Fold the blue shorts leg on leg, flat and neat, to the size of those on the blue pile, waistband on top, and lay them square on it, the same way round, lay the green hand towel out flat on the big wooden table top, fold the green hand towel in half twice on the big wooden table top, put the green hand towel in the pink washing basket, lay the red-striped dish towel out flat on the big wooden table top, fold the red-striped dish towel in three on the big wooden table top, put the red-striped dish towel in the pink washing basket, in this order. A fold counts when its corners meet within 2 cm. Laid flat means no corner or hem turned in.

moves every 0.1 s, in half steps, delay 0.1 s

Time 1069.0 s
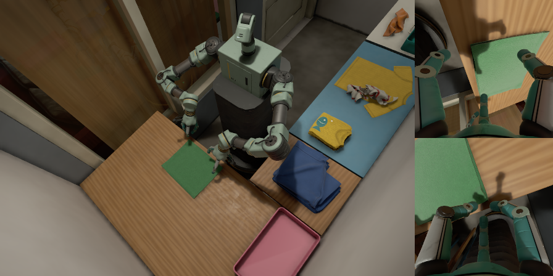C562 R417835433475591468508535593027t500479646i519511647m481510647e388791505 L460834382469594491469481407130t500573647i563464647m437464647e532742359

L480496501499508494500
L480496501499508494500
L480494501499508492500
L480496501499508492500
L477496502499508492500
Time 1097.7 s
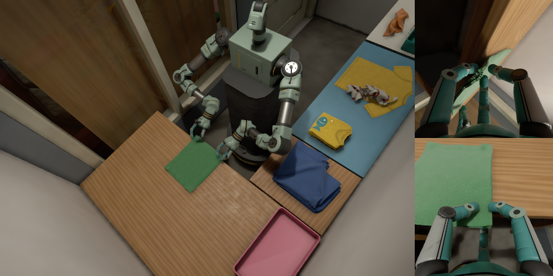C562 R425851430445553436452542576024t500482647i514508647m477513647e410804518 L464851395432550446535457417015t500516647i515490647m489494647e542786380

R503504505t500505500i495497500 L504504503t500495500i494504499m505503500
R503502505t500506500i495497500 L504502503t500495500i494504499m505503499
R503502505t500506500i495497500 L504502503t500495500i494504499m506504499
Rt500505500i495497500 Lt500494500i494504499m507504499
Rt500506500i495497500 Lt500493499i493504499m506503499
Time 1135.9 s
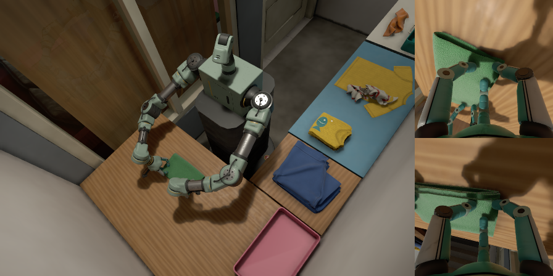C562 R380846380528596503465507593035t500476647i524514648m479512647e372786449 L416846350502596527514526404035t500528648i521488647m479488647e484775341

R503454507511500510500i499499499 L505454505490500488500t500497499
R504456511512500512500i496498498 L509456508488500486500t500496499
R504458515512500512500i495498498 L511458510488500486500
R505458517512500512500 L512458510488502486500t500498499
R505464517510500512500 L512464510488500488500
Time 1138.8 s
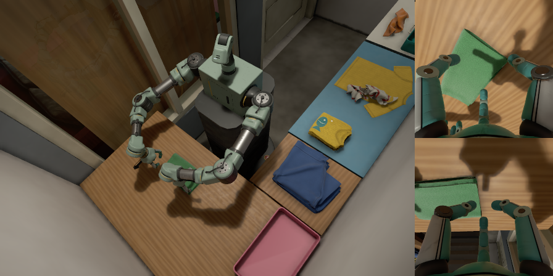C562 R371829388511599512474491596033t500476647i521512647m479512647e366772452 L417832355513598512538506408096t500557647i548472647m452472647e479760342

R478488510497508506500 L496496510496482501500
R478490509497508504500 L498496510496480501500
R480490509497508504500 L496496510496480501500
R480490509499508504500 L496496510494480501500
R482490509499508504500 L496496510494482501500
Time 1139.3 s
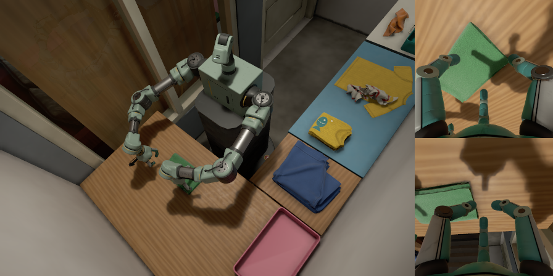C562 R365828390509599510480492598033t500476647i521512647m479512647e365771455 L416831356510599510551503414096t500557647i549472647m452472647e479758342

R485492508497506504500 L496496511496482501500
R487492506497506504500 L496496510496480501500
R489492504497506506500 L496496510496480501500
R491494505497508504500 L496496510496480499500
R491494505497508504500 L496496510496482499500
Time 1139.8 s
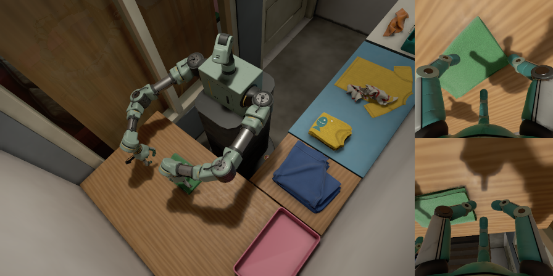C562 R361826391507599508485493599033t500476647i521512647m479512647e363770457 L415831358508599507563501422096t500557647i549472647m452472647e477756343

R493496503498506502500 L496498510496480501500
R494496501500506502500 L496498511498480502500
R496494501500506502500 L496498511498480502500
R496494501500506502500 L496498511498482502500
R496494501498506502500 L496498511498482502500
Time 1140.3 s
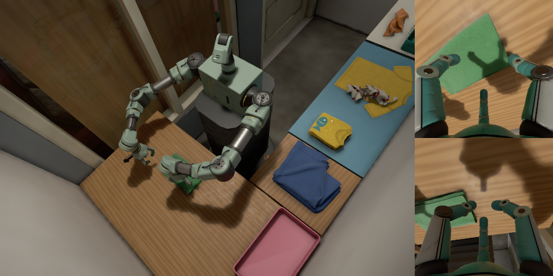C562 R359826391506600507491494599033t500476647i521512647m479512647e363770458 L413831360507600506574499433096t500557647i549472647m452472647e476755343

R495496503 L496498511498480502500
R495496503498504502500 L496498511498480500500
R497496504500504502500 L494498511498480500500
R498496502500506502500 L494498511498480502500
R498496502500506502500 L496498511498482502500
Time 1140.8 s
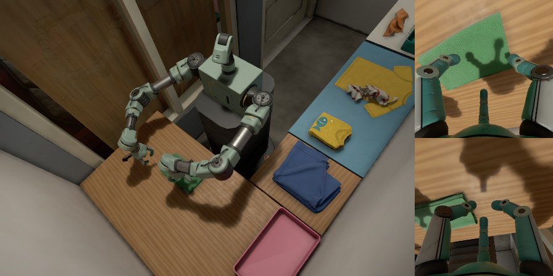C562 R358826392505600505494495600033t500476647i521512647m479512647e363769459 L411831363506600506583498444096t500557647i549472647m452472647e475754344

L499498508500488502500
L501498506500494500500
R502496500 L502498502
hold
R502496500
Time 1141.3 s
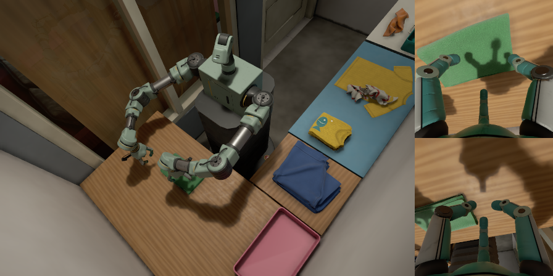C562 R357826392504600505496495600033t500476647i521512647m479512647e363769459 L411832364505600505587498451096t500557647i549472647m452472647e474753345

hold
R502494500498502502500 L501498504500494502500
R500494500498504502500 L499500506498488502500
R498494502498506502500 L496500510498482502500
R498496502498506502500 L496500511498480502500
R498496502498506502500 L496500511498480502500
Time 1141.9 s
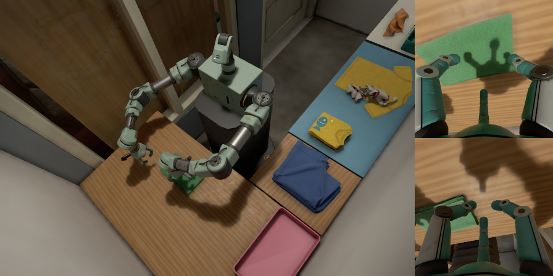C562 R357825391504600504499496600033t500476647i521512647m479512647e362769460 L410832365504600505590498457096t500557647i549472647m452472647e473753345

R498496502498506502500 L496500511498480502500
L496500511498480502500e484490511
R498496502500506502500 L494500513498480502500e488492510
L494500513498480502500
R498494502498506502500 L496500513498482502500
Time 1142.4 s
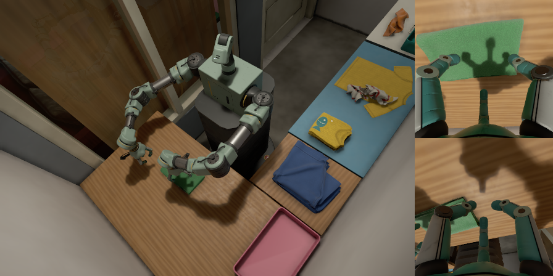C562 R356825391503600503502497600033t500476647i521512647m479512647e362769460 L408833367502600504595499470096t500557647i549472647m452472647e472751347

R500496502498506502500 L496502511498482500500
R500496502498506502500 L496502511498482500500
R500496500500506502500 L496502511498480502500
R500496500500504502500 L496502511498480502500
R500496500498504502500 L496502511498480502500
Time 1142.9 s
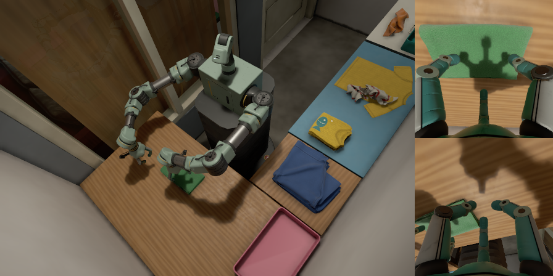C562 R355825392502600501507498600033t500476647i521512647m479512647e362769461 L407834370501600502599499486096t500557647i549472647m452472647e469750349

R500496502498506502500 L496502511500480502500
L496502511498480502500
R500496502500506502500 L496502511498480502500
R500496500500504502500 L496504511498480502500
R500496502500506502500 L496504510498480502500
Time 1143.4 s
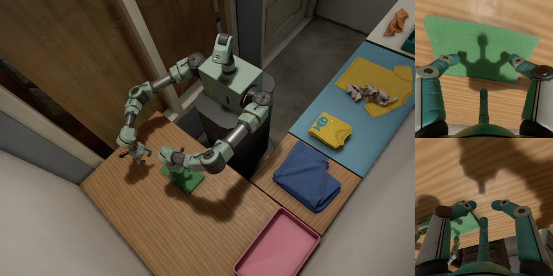C562 R354825392501600500511500599033t500476647i521512647m479512647e362769462 L405835372500600501600500501096t500557647i549472647m452472647e467749351

R500496502498506502500 L496504510498480502500
R500496502498506502500 L497506508498482500500
R500498502500506502500 L496512510500482500500
R500498500500508500500 L498518510500480500500
R500498500500508500500 L499526508500480500500
